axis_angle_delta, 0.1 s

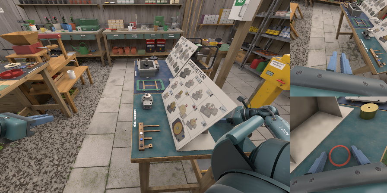R 313 -625 15, 74 27 -61, 34 -94 0, 74. L 530 127 192, 58 -58 -57, -71 -71 0, 12. Base. Camera 105 -42 513, 69 -39 -61, -49 -87 0

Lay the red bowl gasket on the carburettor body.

right position: 0.0 0.0 -0.1; rotation: 0.41 0.91 -0.10 0.3; gripper: 7.2
left position: 0.0 0.0 0.0
base: 0.0 0.0 0.0
